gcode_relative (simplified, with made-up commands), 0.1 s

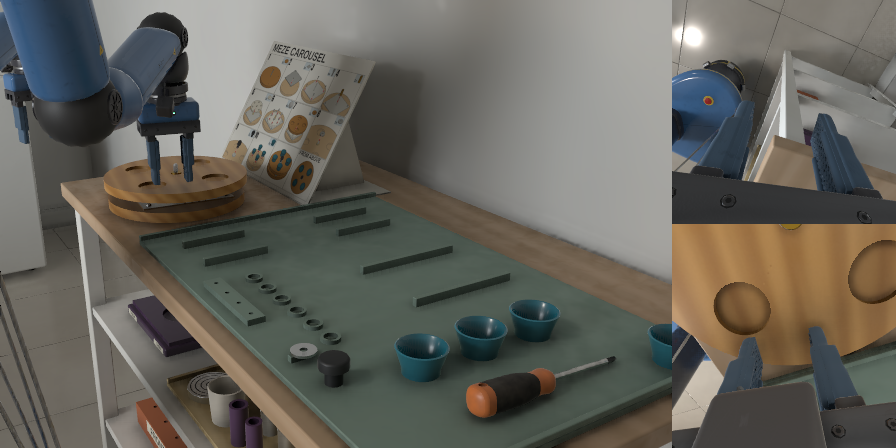R 428 33 79, 0 1 -100, 89 -45 0, 42. L 416 456 82, 0 0 -100, 100 -9 0, 50. Base. Camera -293 -987 429, 70 63 -34, 67 -74 0

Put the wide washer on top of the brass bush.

T1 G91 G1 X1.6 Y-27.5 Z0.0 A0.2 B0.0 C-4.5 S42.2
